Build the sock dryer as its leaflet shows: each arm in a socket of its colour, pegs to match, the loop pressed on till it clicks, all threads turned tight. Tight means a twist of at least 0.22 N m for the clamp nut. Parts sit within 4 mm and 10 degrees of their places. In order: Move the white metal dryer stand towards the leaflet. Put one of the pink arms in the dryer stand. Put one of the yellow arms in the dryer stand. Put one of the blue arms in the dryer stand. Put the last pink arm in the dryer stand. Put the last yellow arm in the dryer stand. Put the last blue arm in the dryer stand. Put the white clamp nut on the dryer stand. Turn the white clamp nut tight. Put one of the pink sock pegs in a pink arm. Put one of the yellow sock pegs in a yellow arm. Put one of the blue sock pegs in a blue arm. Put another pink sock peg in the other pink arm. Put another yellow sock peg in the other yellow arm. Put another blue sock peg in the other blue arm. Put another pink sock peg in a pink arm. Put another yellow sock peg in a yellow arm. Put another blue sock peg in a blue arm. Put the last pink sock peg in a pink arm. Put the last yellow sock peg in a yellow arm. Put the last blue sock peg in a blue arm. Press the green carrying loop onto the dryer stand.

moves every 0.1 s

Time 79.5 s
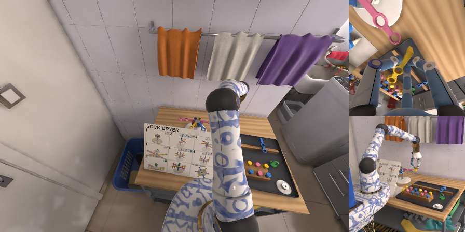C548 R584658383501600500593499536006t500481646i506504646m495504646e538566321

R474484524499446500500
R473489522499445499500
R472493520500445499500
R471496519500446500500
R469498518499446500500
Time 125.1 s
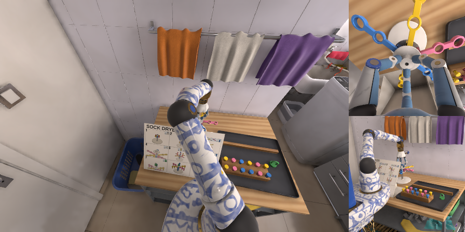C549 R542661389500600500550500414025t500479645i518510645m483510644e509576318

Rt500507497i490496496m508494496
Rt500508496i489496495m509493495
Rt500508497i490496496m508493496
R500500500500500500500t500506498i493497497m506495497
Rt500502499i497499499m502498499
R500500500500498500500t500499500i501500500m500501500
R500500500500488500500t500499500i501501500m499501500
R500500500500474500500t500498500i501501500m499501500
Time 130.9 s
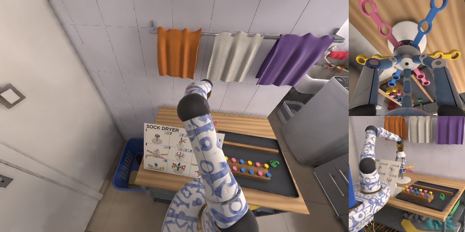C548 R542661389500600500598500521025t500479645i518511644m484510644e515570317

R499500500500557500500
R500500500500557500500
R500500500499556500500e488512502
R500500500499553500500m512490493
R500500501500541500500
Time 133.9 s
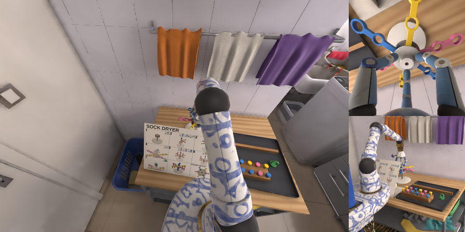C548 R542661389500600500442500581044t500470647i526515647m474515646e529563316

R501500500501441500500
R501500499500441500500e513497500
R500500500500441500500
R500500500500441500500
R500500500501441500500t500503500i498499500m502499500
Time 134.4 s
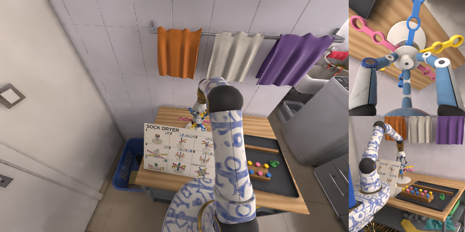C548 R542661389500600500401500487044t500470647i526515647m474515646e537561316

R500500500501441500500t500503499i496498499m504498499
R500500500501443499500t500509497i489493496m511494496
R500501500500454499500t500502500i498499500m502499500e509500500
R500501500500466500500t500506499i494496498m506496498
R500501500500482500500t500511496i487492494m513493494
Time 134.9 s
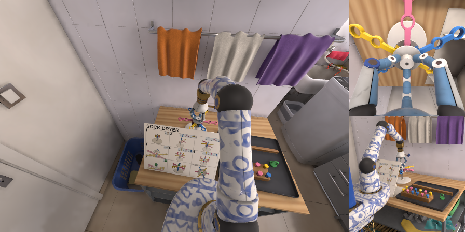C548 R542662389500600500442500418028t500478645i519511645m481511645e543560316

R501500499500494500500t500521490i475486485m525486485
Rt500519490i476486485m525486485
R500499500500502500500m524488486
R500499500500512500500
R501499499500524500500t500518491
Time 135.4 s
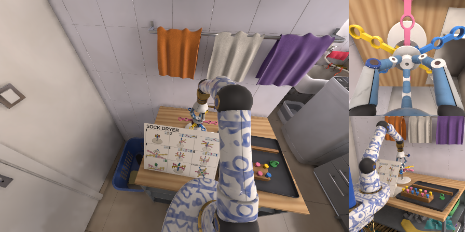C548 R542662389500600500435500424024t500480644i517510644m482509644e543561316

R501499499500538501500
R501499499500550501500e486500500
R501499499499556500500
R500499499499558500500
R500499499500558500500
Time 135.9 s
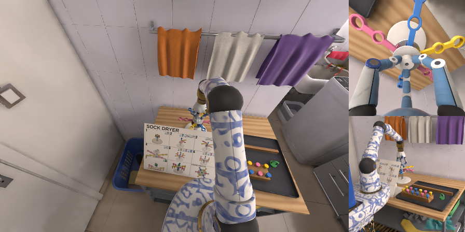C549 R542662389500600500400500507024t500480644i517510644m482509644e537561316

R500499499500557500500
R500499499499557500500
R500500499499558501500e483505501
R500500499500558501500
R500500499499557500500
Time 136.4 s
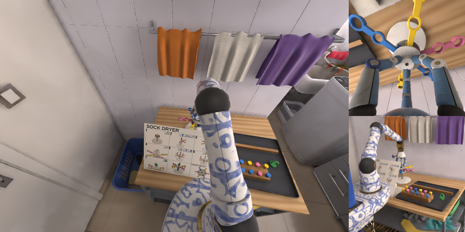C548 R542662389500600501456499590024t500480644i517510644m482510644e529563316

R500501499499557500500i477486485m524488485
R500502500499557500500
R500502499500557500500e483508501
R500502500500557500500
R500503500499557500500
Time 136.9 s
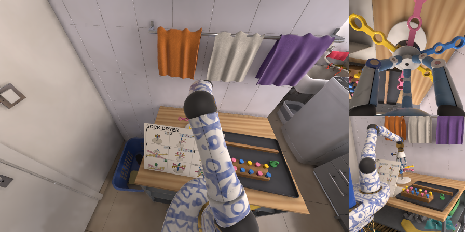C548 R542662389500600500555500583024t500480644i518510644m483510644e521566317

R500503500499557500500
R500503500499556500500
R500503500500554500500e485511502
R501503500500549500500i474488484m522487486
R500503501499544500500
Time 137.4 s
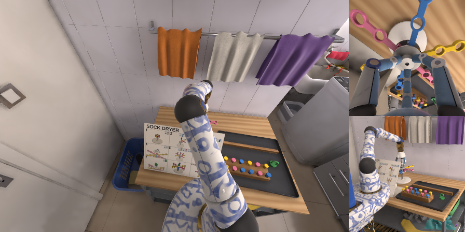C548 R542662389500600501600500503024t500480644i519509644m484510644e515571317

R501503501499539500500
R501503501499533500500
R501503501500526500500
R501503501500520500500i473490485m519485487
R502503501499514500500i472492485m518483487
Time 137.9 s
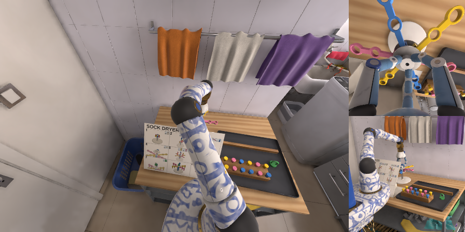C548 R542662389500600500589500455024t500480644i520506644m486513643e512573318

R502502500499509500500
Ri472495485m517481487
Ri472497485m517480486
hold
Ri471498485m516479486
R501502499500502500500
R501502499500509500500i471499485m516478486e495505501
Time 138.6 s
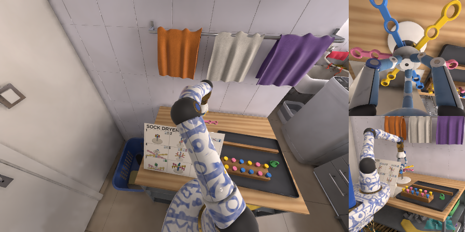C548 R542662389500600500586500449024t500480644i519505643m486513643e511574318

R501502499499516500500i470500485m516477486
R501502499499519500500
R501502499500518500500t501518491i470501485m515476486
R501502499500514500500t501518491i470503486m515475486
R500502499499509500500t501518491m515473485
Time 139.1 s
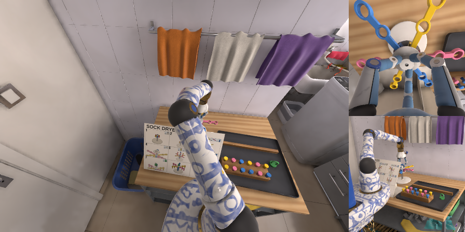C548 R542662389500600500569500428023t500480644i519504643m486514643e509576318

R500502499499505500500t501518491i469505486m514473486
R500502499500503500500t501518491i469506486m513472485
hold
Rt501518491i469507486m513470485
R500502499500502500500
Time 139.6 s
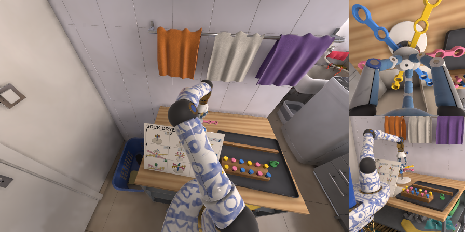C548 R542662389500600500566500425023t500480644i518504643m485514644e509576318

R500502499500507500500t501518491m512469484
R500502498500513500500
R500502499499515500500
R500502499499515500500t501518491i470508486
R500502499500512500500t501518491
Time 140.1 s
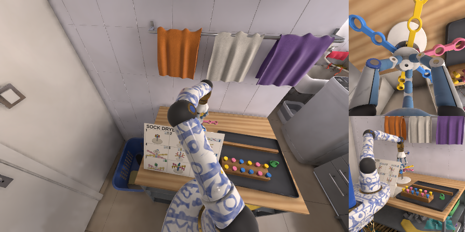C548 R542662389500600500552500414023t500480644i518503643m485514644e509577319

R499502498500508500500t501518491
Rt501518491
Rt501518491i470509487
Rt501518491
Rt501518491
Rt501514493i476505490m512476488
Rt500505498i493500498m505493497
Rt500499500i500501500m499500500
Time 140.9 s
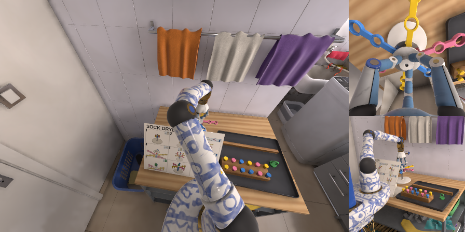C548 R542662389500600500547500412024t500480644i519502643m486515644e508577318

Rt500499500i500502500m498500500
Rt500498500i500503500m497500501
Rm498500500
Ri499503500m498500500
Rm499500500
Ri498503500
hold
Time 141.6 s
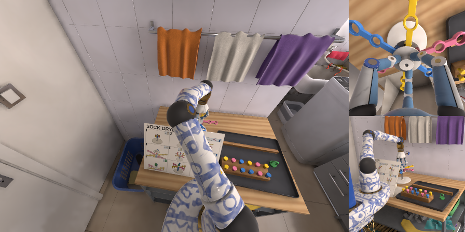C548 R542663389500600500545500411030t500477645i522504644m483516644e508577318

hold
R501492499
R505484496500498500500
R519481484500491500500i497500499
R535484470500484500500t500496502i500507503m496497503e508476488
